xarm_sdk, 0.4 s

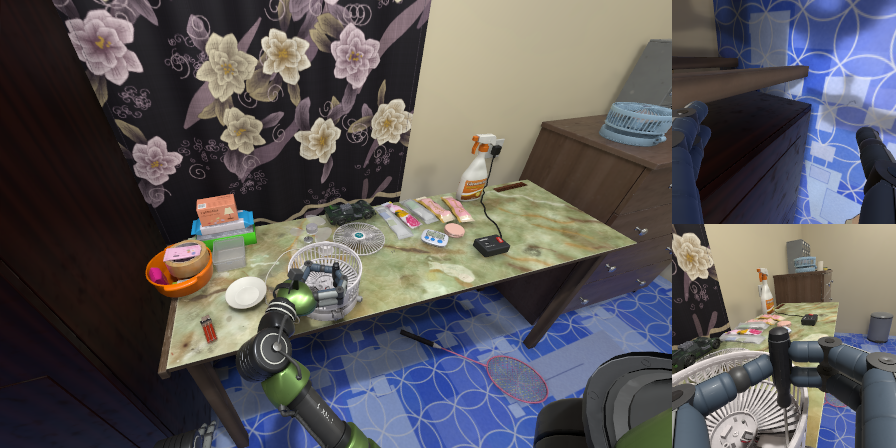R 541 -163 878, 36 -93 -1, -93 -37 0, 9, tips 0 -16 129, 12 11 128, -12 11 128. L 412 217 439, 50 -1 -86, -86 2 -50, 126, tips 0 75 145, 12 -74 147, -12 -74 147. Camera 114 -24 1355, 76 -23 -61, -29 -96 0
right.set_servo_cartesian([540.8, -163.0, 878.3, 140.6, -89.6, -29.2])
right.set_gripper_position(64)
right.move_thumb(0.0, -15.5, 129.2)
right.move_index(11.5, 11.4, 127.9)
right.move_middle(-11.5, 10.7, 127.9)
left.set_servo_cartesian([412.4, 216.6, 438.8, -149.9, 0.1, -91.4])
left.set_gripper_position(850)
left.move_thumb(0.0, 75.2, 145.4)
left.move_index(11.5, -74.1, 146.5)
left.move_middle(-11.5, -74.1, 146.5)

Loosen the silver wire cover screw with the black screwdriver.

right.set_servo_cartesian([544.7, -162.8, 876.8, 106.9, -89.6, 32.4])
right.set_gripper_position(0)
right.move_thumb(0.0, 0.1, 119.0)
right.move_index(11.5, 2.1, 124.1)
right.move_middle(-11.5, 1.7, 124.7)
left.set_servo_cartesian([412.5, 216.6, 438.8, -149.9, 0.2, -91.4])
